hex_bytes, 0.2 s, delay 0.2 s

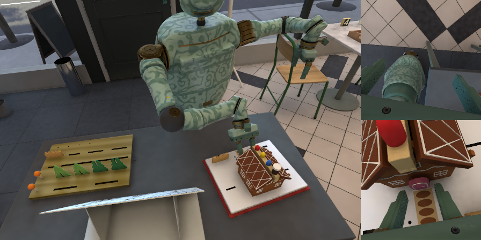R 233 712 521, 19 79 -58, -95 0 -30, 45. L 550 563 913, 0 100 0, -4 0 -100, 110. Base. Camera 763, -5 69 73, 100 7 0

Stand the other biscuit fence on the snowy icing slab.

8169E075880175580B97F800800800800800800000800800800
